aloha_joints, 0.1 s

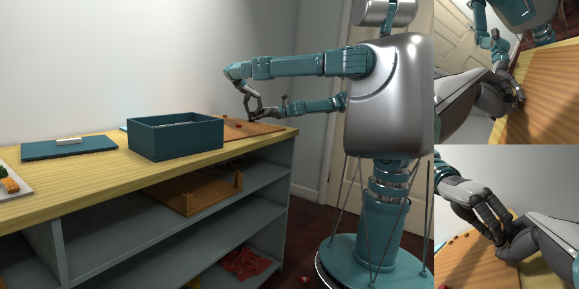R joints 66 -5 -84 73 -16 -45 153, 580 224 829, 28 89 -37, 95 -30 0, 25, tips 16 26 124, 24 67 126, 6 66 125. L joints 97 32 -86 51 123 -93 -99, 581 231 861, 0 0 -100, 46 89 0, 19, tips 17 -31 124, 24 -64 125, 6 -66 125. Torso joints 200. Base. Camera -435 1174 1068, 78 -56 -27, -58 -81 2
[1.695, 0.564, -1.508, 0.885, 2.140, -1.625, -1.730, 0.20, 0.017, -0.031, 0.124, 0.024, -0.064, 0.125, 0.006, -0.066, 0.125, 1.144, -0.083, -1.464, 1.279, -0.288, -0.788, 2.667, 0.26, 0.016, 0.026, 0.124, 0.024, 0.067, 0.126, 0.006, 0.066, 0.125, 0.200, 0.000, 0.000, 0.000]

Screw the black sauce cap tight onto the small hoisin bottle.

[1.698, 0.646, -1.512, 1.019, 2.145, -1.500, -1.563, 0.21, 0.017, -0.030, 0.123, 0.024, -0.065, 0.124, 0.006, -0.067, 0.125, 1.148, -0.082, -1.465, 1.282, -0.285, -0.788, 2.664, 0.11, 0.014, 0.032, 0.123, 0.024, 0.063, 0.125, 0.007, 0.066, 0.125, 0.199, 0.000, 0.000, 0.000]
